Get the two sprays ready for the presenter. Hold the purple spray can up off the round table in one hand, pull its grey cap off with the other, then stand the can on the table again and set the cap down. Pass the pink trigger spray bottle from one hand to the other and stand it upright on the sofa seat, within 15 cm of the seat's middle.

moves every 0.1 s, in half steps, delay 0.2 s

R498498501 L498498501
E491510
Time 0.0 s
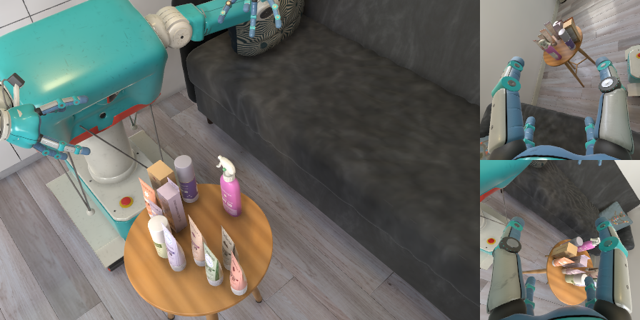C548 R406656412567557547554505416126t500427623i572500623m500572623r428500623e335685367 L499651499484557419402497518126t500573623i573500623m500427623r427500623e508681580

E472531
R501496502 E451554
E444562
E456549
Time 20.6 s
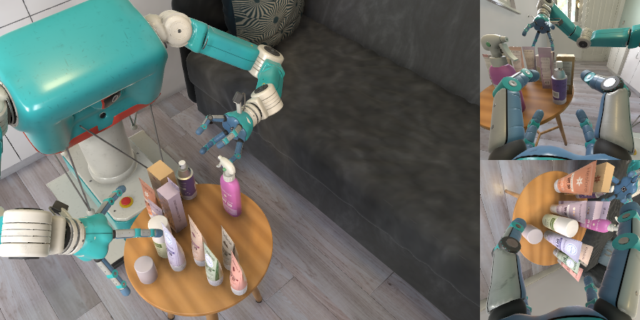C548 R437681361546579541588455487122t500433624i596500608m500568624r404500609e360676369 L473698436433504425445430545086t500549623i549500623m500451623r451500623e510716545

R501476546468500484500t500505500m500489500 L533506529502512496500
R507476547465500488500t500505500m500488500 L540504532504514495500
R512476548464500491500t500506500m500488500 L547500533504516495500
R518478547464500493500t500507500m500495500 L548492530503518494500
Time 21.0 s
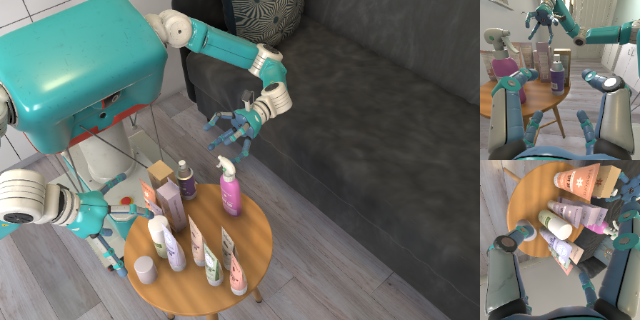C548 R437677368555580525583444497098t500443623i596500608m500555623r405500609e354679368 L479700441429506430447430547088t500551623i550500623m500449623r450500623e510716548

R527480549462500499500t500508500m500495500 L549484525503518494500
R532480551463500503500t500508500m500496500 L550478522503516494500
R537480550464500505500t500500501m500499500 L550472517504516495500
R541482550466500509500t500501500i500500501m500492499r500500499 L548468514504516495500
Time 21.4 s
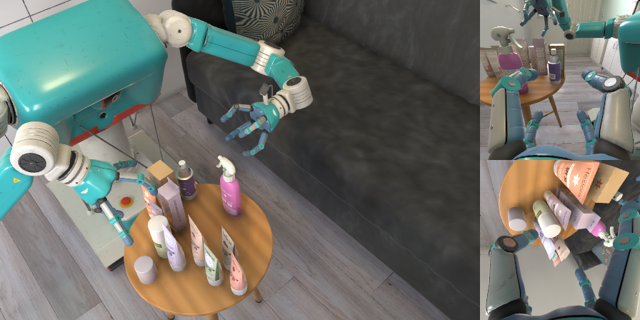C548 R441673378559581502580442513081t500451623i596500608m500545623r405500609e356675368 L489699448421511440451430552088t500551623i550500623m500449623r450500623e512712547

R546484552466500513500t500503500m500499500r499500499 L544464509503516494500
R552484553465500516500t500506499i499500501m500493499r499500499e571436535 L542460505503514494500
R557486554467500519500t500513498i495500504m500485497r501500500e567418544 L541456504503514494500
R563488551469500523500t500502500i500500499m500499500r498500498e571414558 L539456500502514496500
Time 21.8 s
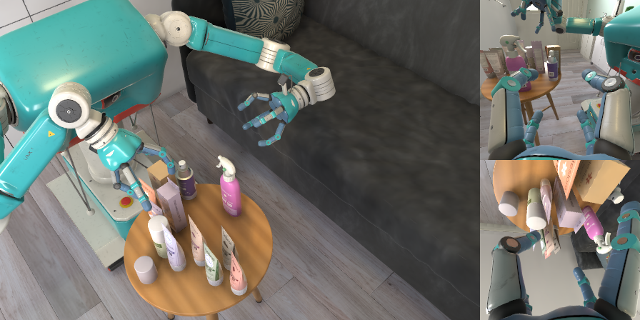C548 R450670388553582481584452527072t500454623i597500608m500540623r406500611e369666373 L499693451415516450454431556088t500551623i550500623m500449623r450500623e516705541

R568492553473498525500i502500499m500506501r497500497e580424574 L535454496502512496500
R575496553477498528500r498500498 L528456493501512495500
R579500551479498528500r498500498 L518458492501510495500
R579504549482498529500e588466618 L509462492501508497500
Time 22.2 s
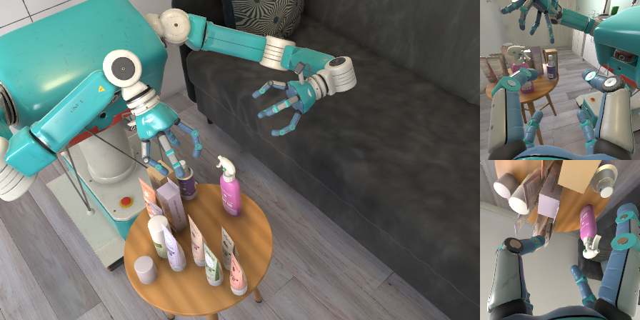C548 R464668399540583462589474537062t500461623i595500609m500536622r408500612e385649385 L508684451411520459458431559088t500551623i550500623m500449623r450500623e519697531

R560512539487500521500r495500496 L500476493501504497500
R536516523493500511500 L494488494
R516512507499500505500 L493494495
hold
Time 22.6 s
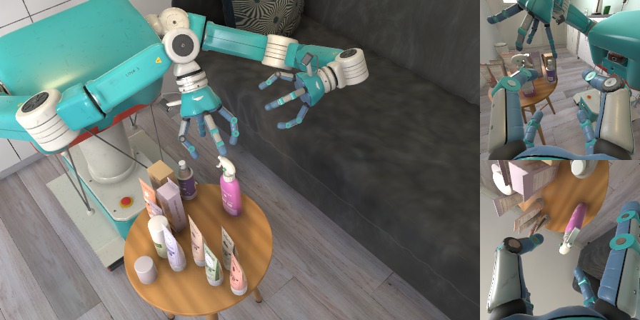C548 R479670408523584451592497539069t500459623i597500608m500542623r409500613e403642408 L511678450409522464459432561088t500551623i550500623m500449623r450500623e520691523

R498496501
hold
hold
L498496501
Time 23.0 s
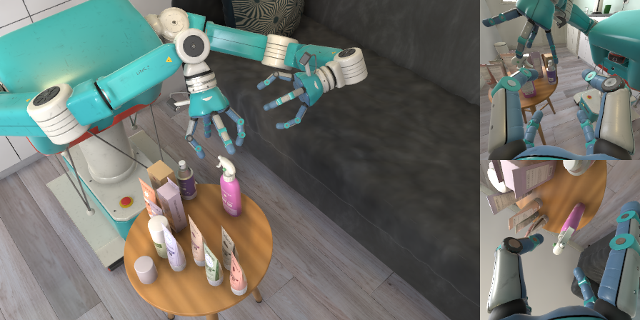C548 R481672409521584451592500539070t500459623i597500608m500542623r404500609e405643411 L510677449409523464459432560088t500551623i550500623m500449623r450500623e520691523

hold
L498496501
hold
L498496501
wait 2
R505514493495498499500t500505500m500495500
R511530484491498496500
R511544480491500496500t500505500m500495500
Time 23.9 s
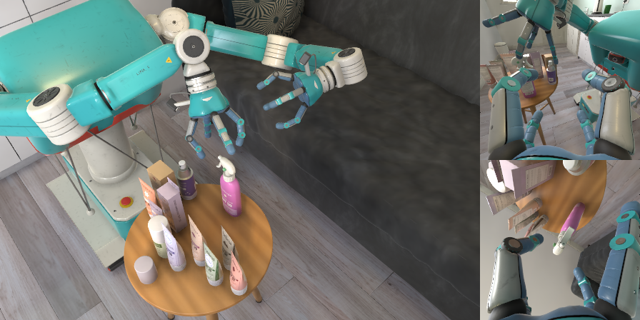C548 R481672409521584451592500539070t500459623i597500608m500542623r404500609e405643411 L510677449409523464459432560088t500551623i550500623m500449623r450500623e520691523

R509546483490500494500t500505500m500495500
R506550487490500494500t500505500m500495500
R506552490491500496500t500502500m500498500
R504548495492500498500t500505499i499500501m500493499
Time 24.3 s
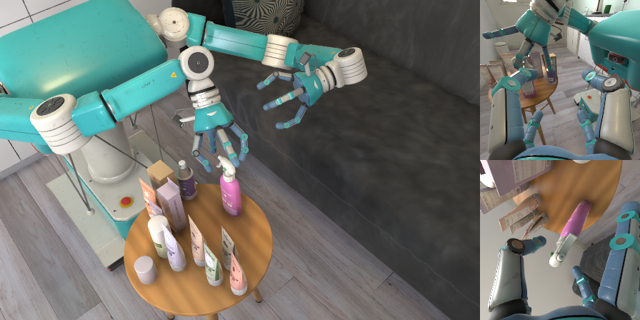C548 R484681405524580445592500540059t500464623i596500608m500537623r404500609e405648408 L510677449409523464459432560088t500551623i550500623m500449623r450500623e520691523

R502538499495500499500t500501500i499500500m500498500
R498520501t500506498i499500501m500492498r501500500
R498506501499500498500t500499500i501500500m500501500r500500499
Rr499500499
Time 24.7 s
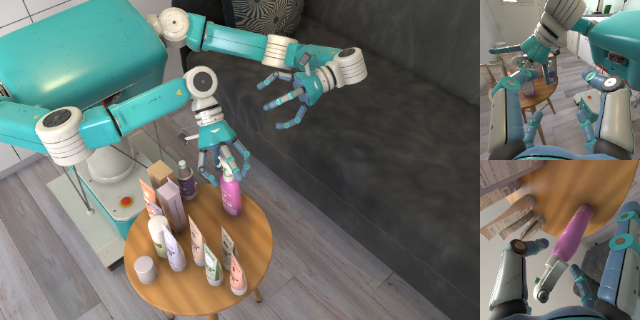C548 R485691404525576441592501540049t500469623i596500609m500531623r404500609e406654406 L510677449409523464459432560088t500551623i550500623m500449623r450500623e520691523

Rm500503501r497500497
Rt500503501m500497501r497500497
hold
Rt500504500m500495500
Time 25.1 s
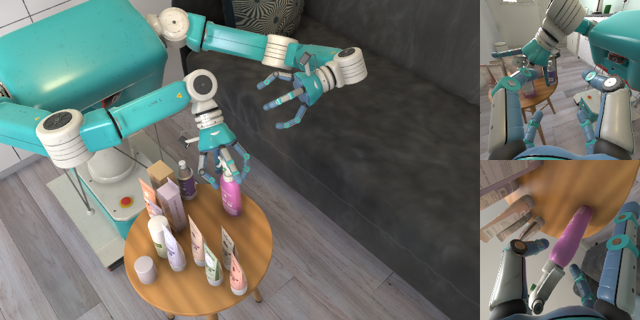C548 R485692404526576440592500540049t500469623i596500609m500531623r406500611e406655406 L510677449409523464459432560088t500551623i550500623m500449623r450500623e520691523

Rt500505500m500495500
Rt500505500m500495500
Rt500505500m500495500
Rt500505500m500495500
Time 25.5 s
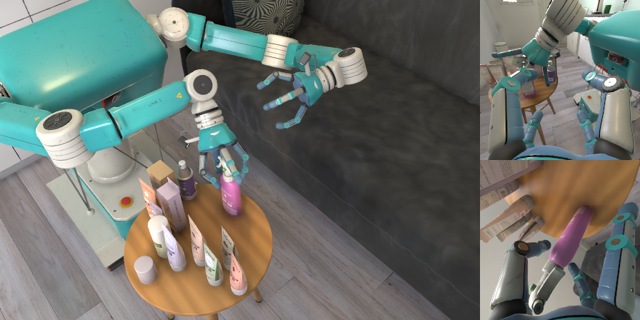C548 R485692404526576440592500540040t500473623i595500610m500527623r407500611e406655406 L510677449409523464459432560088t500551623i550500623m500449623r450500623e520691523

Rt500505500m500495500
Rt500505500m500495500
Rt500505500m500494500
Rt500505500m500494500
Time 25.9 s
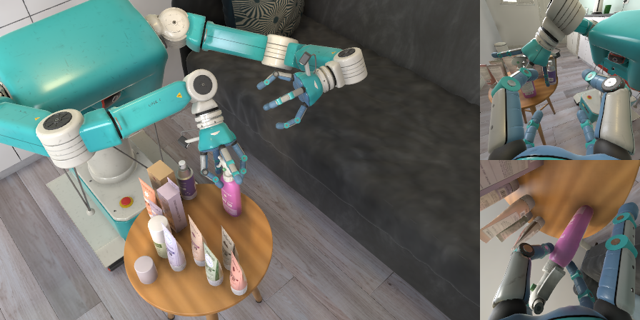C548 R485692404526576440592500540029t500479623i595500610m500521623r407500611e406655406 L510677449409523464459432560088t500551623i550500623m500449623r450500623e520691523

Rt500503499m500496498r497500497
Rt500507496i499500500m500490494r498500499
Rt500511494i496500503m500484491r501500501
Rt500512494i494500505m500483491r504500503
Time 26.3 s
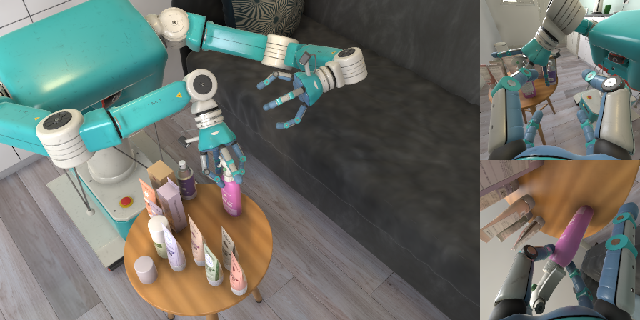C548 R485692404526576440592500540023t500482624i595500610m500519624r407500611e406655406 L510677449409523464459432560088t500551623i550500623m500449623r450500623e520691523

Ri495500504r506500504
R498492501i497500502r506500504
R498476501500498500500i497500502r506500504 L495498499
R499458503500492500500r506500504 L490496499500502500500
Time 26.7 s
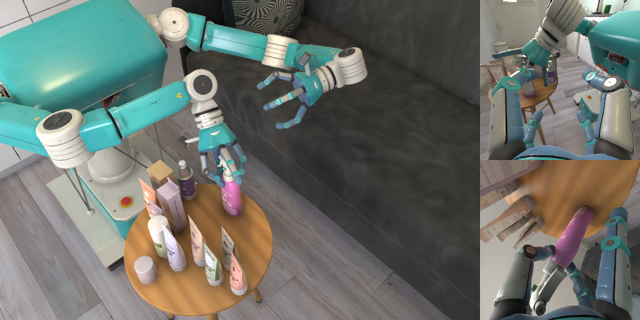C548 R485692404526576440592500540021t500483623i588500615m500518623r410500614e406655406 L510677449409523464459432560088t500551623i550500623m500449623r450500623e520691523

R499446510500482500500i497500502r506500503e486470492 L486496496
R498442517500470500500i497500502r506500503e479464484 L484498496
R498446524500464500500 L484498496501500502500
R499456531500462500500r505500503 L484498496
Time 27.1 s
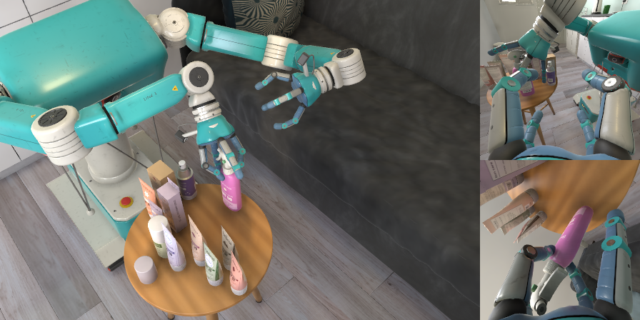C548 R485686404530576442589500546021t500484623i585500617m500518623r417500618e404651405 L509677448409523465460432561088t500551623i550500623m500449623r450500623e520691523

R500462535500462500500 L486498496
R499466538500464500500 L492496498
R500470539500464500500
R501474541498462501500
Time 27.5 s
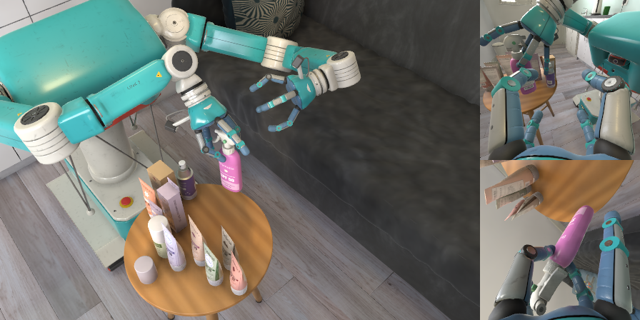C548 R485676411544576453573500569021t500484623i583500619m500518623r423500621e400646401 L505677447409522465460431560088t500551623i550500623m500449623r450500623e519692523

R501476541498462501500
R500478544500462500500
R500480544500462500500
R500480544500462500500
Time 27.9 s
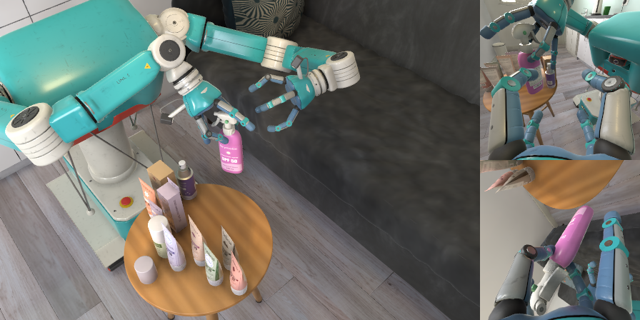C548 R486671420556576466551501586021t500484623i583500619m500518623r424500622e398645399 L505677447409522465460431560088t500551623i550500623m500449623r450500623e519692523

R501480546500462500500
R502482547500462500500
R502484547500464500500
R502486543500466500500
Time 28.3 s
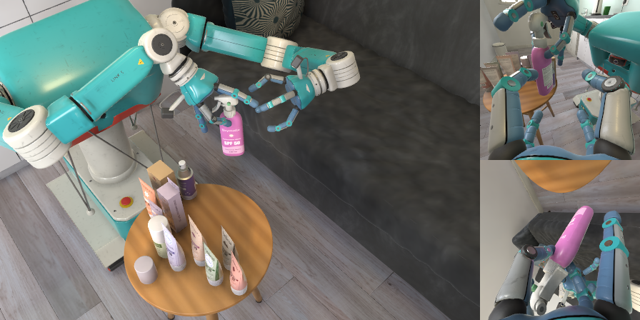C548 R486667429563576483525501597021t500484623i583500619m500518623r424500622e397645398 L505677447409522465460431560088t500551623i550500623m500449623r450500623e519692523

R501488534500474500500e502496503
R500492523500482500500e502496503
R499492514
hold
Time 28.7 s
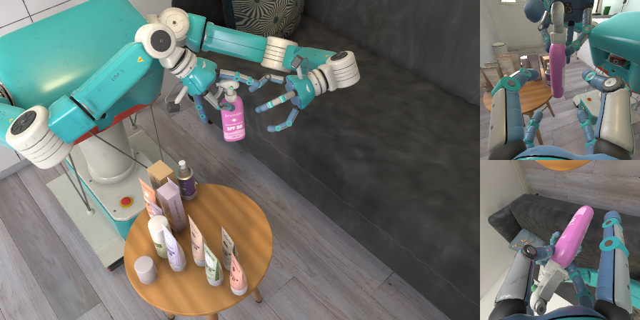C548 R487665438565576499501501600021t500484623i583500619m500518623r424500622e398646399 L505677447409522465460431560088t500551623i550500623m500449623r450500623e519692523

R498496501500500500500
hold
L496498500t500495500i496500500m500505500r504500500
L484500496500504500500t500494500i495500500r505500500
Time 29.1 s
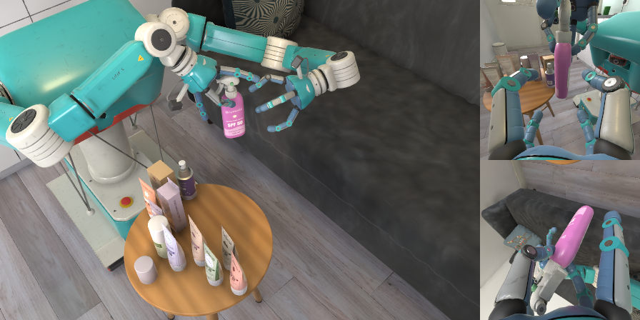C548 R487664440565576502497500600021t500484623i583500619m500518623r424500622e398646399 L505677447409522465460431560088t500551623i550500623m500449623r450500623e519692523

L472502491500510500500i495500500m500505500
L462504487499512498500t500496500i495500500m500505500r505500500
L458504488499512498500t500496500i495500500m500505500r505500500
L455504487500510500500t500495500i495500500m500505500r505500500
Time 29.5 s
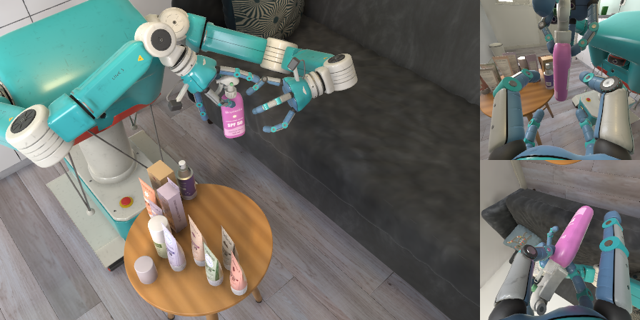C548 R487664440565576502497500600021t500484623i583500619m500518623r424500622e398646399 L502678446408522468462431562079t500546623i547500623m500453623r453500623e519693521

L456504489500508500500t500495500i495500500m500505500r505500500e496506489
L462502490t500495500i495500500m500505500r505500500
L470498492500502500500t500495500i495500500m500505500r505500500
L482500497t500495500i495500500m500505500r505500500
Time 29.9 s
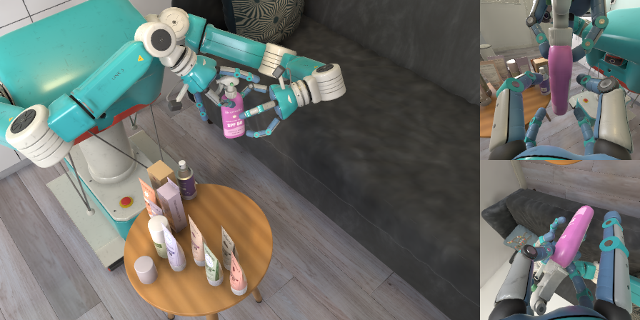C548 R487664440565576502497500600021t500484623i583500619m500518623r424500622e398646399 L493680443406523476467431564069t500540623i541500623m500458623r458500623e518695518

Lt500495500i495500500m500505500r505500500
Lt500495500i495500500m500505500r505500500
Lt500495500i495500500m500505500r505500500
Lt500495500i495500500m500505500r505500500
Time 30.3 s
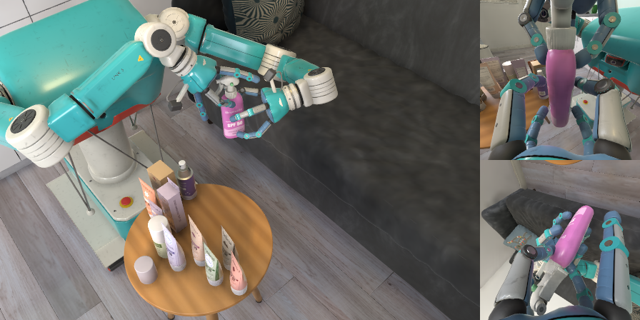C548 R487664440565576502497500600021t500484623i583500619m500518623r424500622e398646399 L489680442405522477468431565057t500535623i536500623m500464623r464500623e517696517

Lt500495500i495500500m500505500r505500500
Lt500501500i495500500m500505500r505500500
Lt500501500i499500500m500499500r505500500
Lt500496499i496500499m500504499r504500499
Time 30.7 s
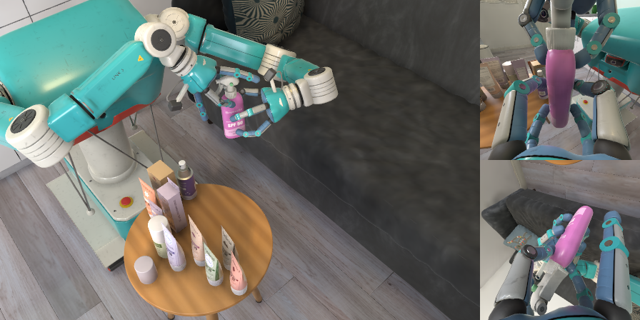C548 R487664440565576502497500600021t500484623i583500619m500518623r424500622e398646399 L489680442405522477468431565048t500530623i531500623m500469623r469500623e517696517

L498496501t500489497i488500496m500511496r511500496
Lt500485495i480500492m500519493r519500492
Lt500485494i479500491m500521492r521500491
Rt500508496m500488495
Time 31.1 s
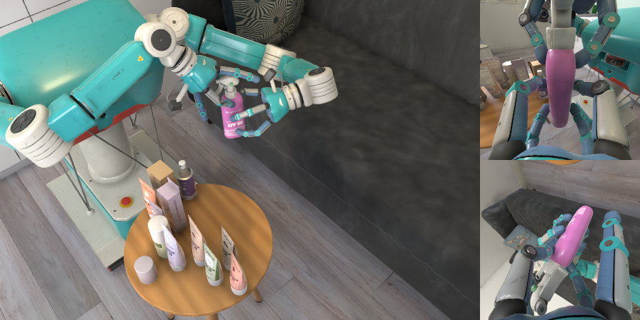C548 R487664440565576502497500600021t500484623i583500619m500518623r424500622e398646399 L489680442405522477468431565045t500528623i529500623m500470623r472500623e517696517

Rt500503499m500496499 Li480500492m500519493r519500492
Rt500499500m500501500
Rt500498500m500502500 Lt500487495
Rt500497499m500503499
Rt500496500m500504500
Rt500488500i506500496m500512500r490500494
Rt500485500i507500495m500514500r488500493
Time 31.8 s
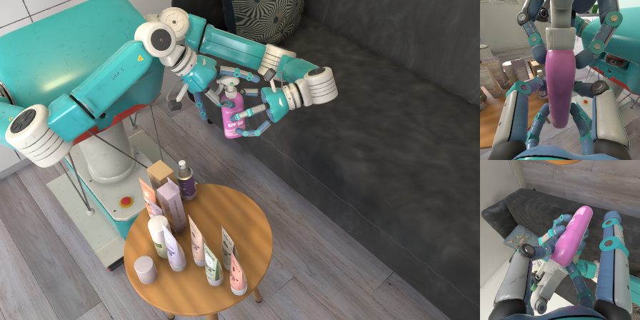C548 R487664440565576502497500600026t500481623i583500619m500520623r424500622e398646399 L489680442405523476467431565043t500528623i528500623m500471622r473500622e517696517

Rm500512500r488500493
Rt500493500i504500497r489500492
Ri504500497r490500493
Ri509500493
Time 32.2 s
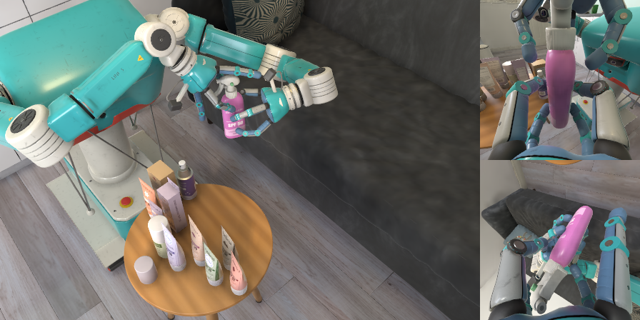C548 R487664440565576502497500600054t500466623i588500616m500533623r413500616e398646399 L489680442405522476468431565043t500528623i528500623m500471622r473500622e517696517

R498496501i507500494r495500496
R489486502i503500497
R478472501i503500497 L504496502
R468456500i503500497 L520496507
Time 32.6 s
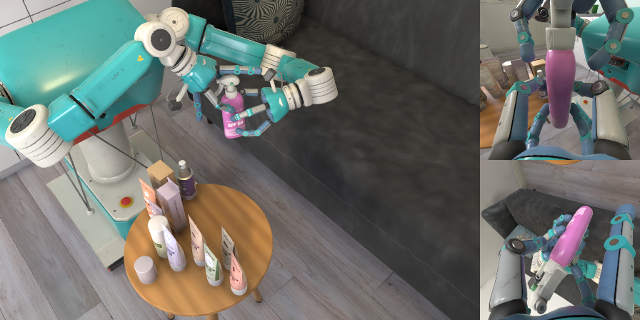C548 R487664440565576502497500600057t500465623i594500611m500535623r405500609e398646399 L489680442405522476468431565043t500528623i528500623m500471622r473500622e517696517

R462448502501500502500i503500497 L544496511500498500500
R459446501 L570500521500492500500i480499493r519499493
R463446501i503500497 L590502531499484498500i481499493r519499493
R470454501 L594508542499474498500i481499493r519499493
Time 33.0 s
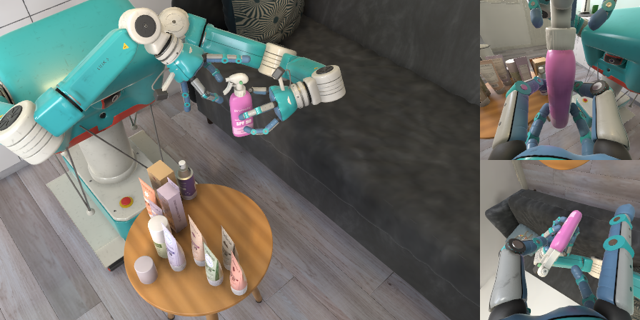C548 R480655440565576502497500600057t500465623i593500611m500535623r404500609e395642397 L496680443406522475467431564043t500528623i528500623m500471622r473500622e518695517

R478466501 L588512548500466500500i480499493r519499493
R489482502 L585516550500462500500i480499493r518499493
R497492502 L581516552500462500500i480499493r519499493
L580518553500462500500i480499492r519499493
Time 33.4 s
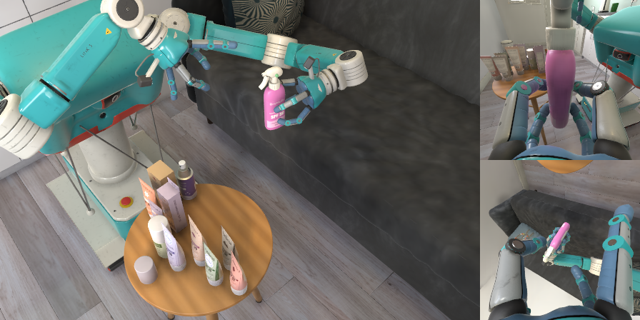C548 R474647440565576502497500600057t500465623i592500612m500535623r404500609e391637397 L516683452413523456454431556043t500528623i528500623m500471622r473500623e520693528

L578520554500462500500t500486495i480499492r519499493e498494575
L575520556500462500500i480498492r519498493
L575522556500462500500i481498492r519498493
L574524559500462500500i481498492r518498493
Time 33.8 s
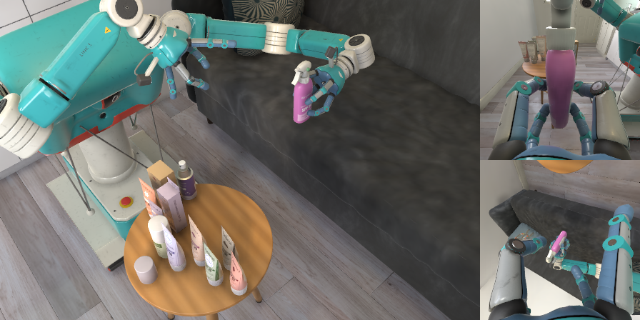C548 R474647440564576502497500600057t500465623i592500612m500535623r404500609e391637397 L533688463429523433440431540043t500528623i528500623m500471622r473500623e520693544

L574526559500462500500i481498492r518498493
L573526561500462500500i481498493r519498493
L573528561500462500500i481498493r519498493
L571530562500464500500i481498493r519498493
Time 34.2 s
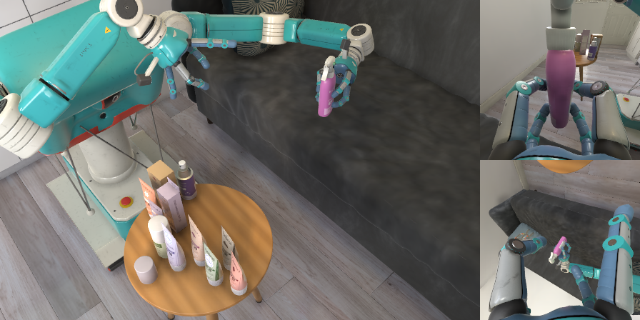C548 R474647440564576502497500600057t500465623i592500612m500535623r404500609e391637397 L550694475451523416431431522043t500528623i528500623m500471622r473500623e517692558

L572532564500462500500i481498492r519498493
L572534567500462500500i481498492r519498493
L571538570500462500500i481498492r519498492
L570544568500462500500i481498492r519498492
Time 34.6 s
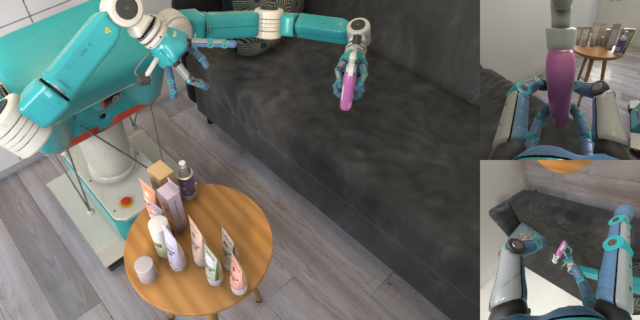C548 R474647440564576502497500600057t500465623i592500612m500535623r404500609e391637397 L566701489476523406428431501043t500528623i528500623m500471622r473500623e513693567

L567546567500464500500i481498492r519498492
L562550563500466500500i481498492r518498492
L554554556500470500500i481498492r518498493
L538550541500480500500i481498492r518498493
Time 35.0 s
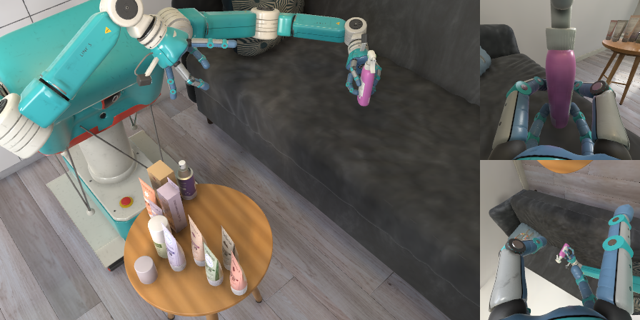C548 R474647440564576502497500600057t500465623i592500612m500535623r404500609e391637397 L582711504503523403430431482043t500528623i528500623m500471622r473500623e510696572

L520536523500490500500i481498492r518498493
L508518509500496500500i481498492r518498493
L501504502i481498492r518498493
Li481497492r518497493
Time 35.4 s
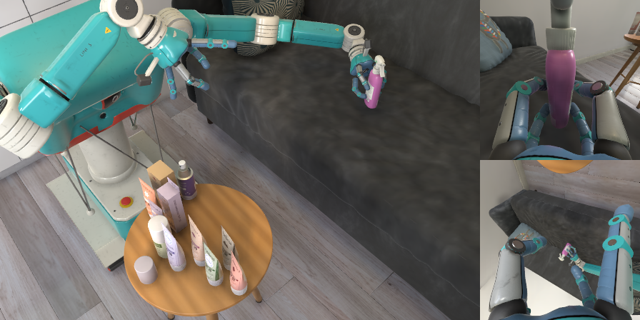C548 R474647440564576502497500600057t500465623i592500612m500535623r404500609e391637397 L589721511515523404433431473043t500528623i528500623m500471622r473500623e510700570

Li481497492r518497493
L498500501i481497492r518497493
L498514501i481497492r518497493
L500530500i481497492m499519493r518497493
L500536500i481497493m499519493r518497493
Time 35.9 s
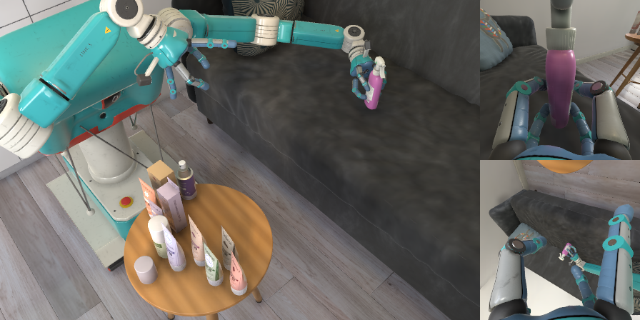C548 R474647440564576502497500600057t500465623i592500612m500535623r404500609e391637397 L589722511515523404433431473043t500528623i528500623m500471622r473500623e510701570

L498534501i481497492m499519493r518497493
L498528501i481497492m499519493r518497493
L500520500i481497492m499519493r518497493
L500508500i481497492m499519493r518497493
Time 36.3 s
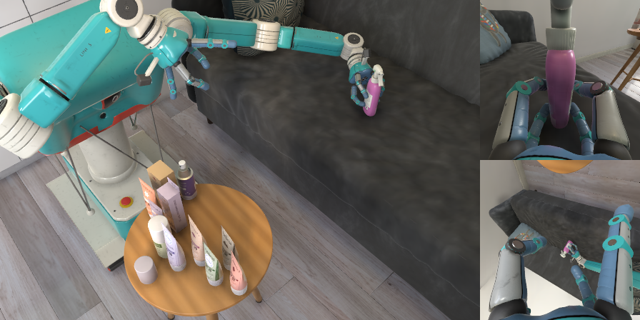C548 R474647440564576502497500600057t500465623i592500612m500535623r404500609e391637397 L589730511515523404433431473043t500528623i528500623m500471622r473500623e510704566

Li481497492m499519493r518497493
Li481497492m499519493r518497493
Li481497492m499519493r518497493
L498500501t500489496i485498495m499515495r514498495
Lt500496499i495499499m500505499r505499499
Lt500501500i501500500m500499500r499500500
Lt500502500i502500500m500498500r498500500
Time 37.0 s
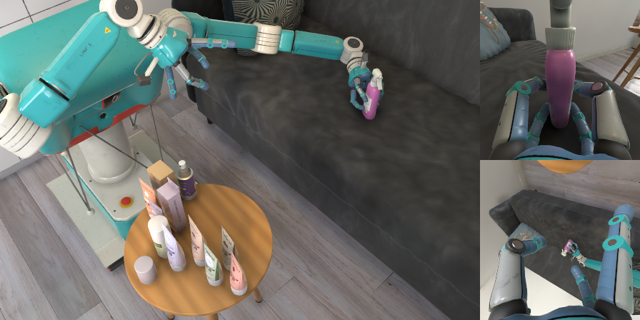C548 R474647440565576502497500600057t500465623i592500612m500535623r404500609e391637397 L590732511515523404433431473043t500528623i528500623m500471622r473500623e511705564

Lt500503500i503500500m500497500r497500500
Lt500504500i503500500m500496500r496500500
Lt500513500i512500500m500487500r486500500
Li512500500m500486500r486500500
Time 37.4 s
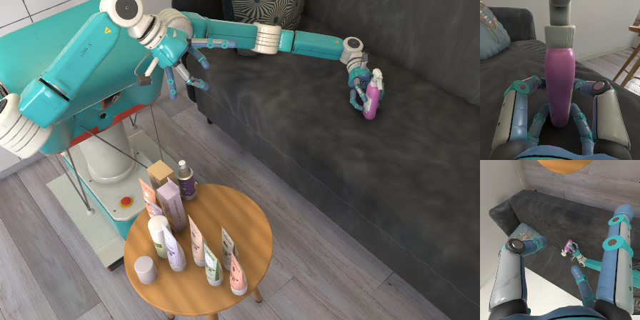C548 R474647440564576502497500600057t500465623i592500612m500535623r404500609e391637397 L590733511515523404433431473049t500531623i532500623m500468623r470500623e511705564

Lm500491500r489500500
Lr495500500
Li501500500
Lt500501500
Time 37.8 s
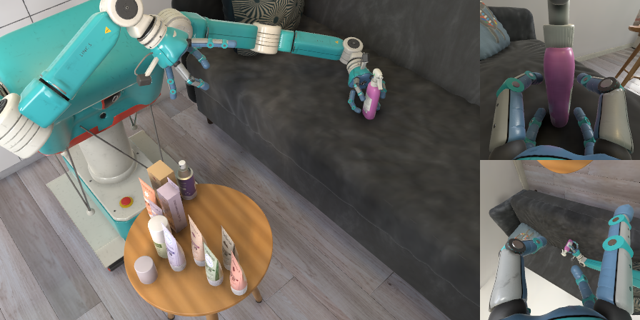C548 R474647440564576502497500600057t500465623i592500612m500535623r404500609e391637397 L589733511515523404433431473073t500543623i543500623m500456623r457500623e511705564

L499496503
L497492518
L495488535
L493484548
L491480556
L489470564
